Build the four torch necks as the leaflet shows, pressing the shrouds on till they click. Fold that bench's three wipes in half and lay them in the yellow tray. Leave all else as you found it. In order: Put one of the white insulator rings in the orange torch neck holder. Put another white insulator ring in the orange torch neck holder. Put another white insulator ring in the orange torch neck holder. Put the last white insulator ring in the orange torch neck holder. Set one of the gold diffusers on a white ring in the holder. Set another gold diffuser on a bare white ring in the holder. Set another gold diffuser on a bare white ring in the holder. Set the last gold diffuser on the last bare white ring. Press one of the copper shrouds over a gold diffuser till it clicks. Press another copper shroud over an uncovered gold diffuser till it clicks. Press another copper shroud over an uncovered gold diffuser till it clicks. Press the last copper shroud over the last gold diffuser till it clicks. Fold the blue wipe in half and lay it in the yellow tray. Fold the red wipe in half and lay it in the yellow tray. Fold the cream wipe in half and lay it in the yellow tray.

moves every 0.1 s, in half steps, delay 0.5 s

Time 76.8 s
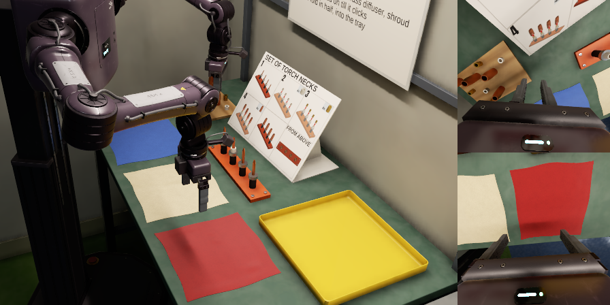C533 R480704517500600500542500409110e434618463 L492708677500600499482499402028e433611711

L509560528e531510487
L503572509e535512484
L498570500
L496556497
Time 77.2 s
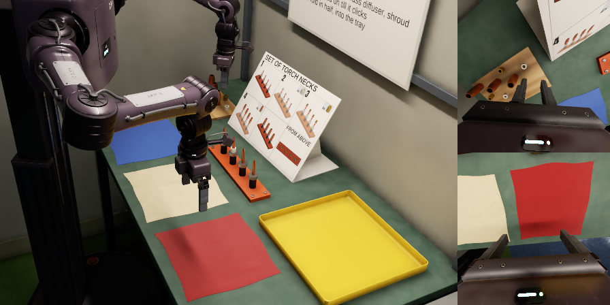C533 R480704517500600500542500409110e434618463 L498710696500600499482499402028e432611711

L496536497
L496524497
L498520498
L498520498
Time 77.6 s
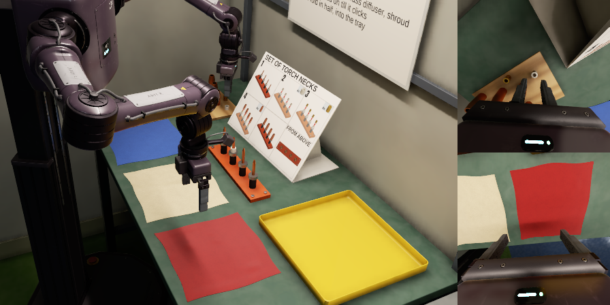C533 R480703517500600500542500409110e434618463 L501724702499600500482499402028e437613709

L498518498
L496516499
L498514500
L498510498
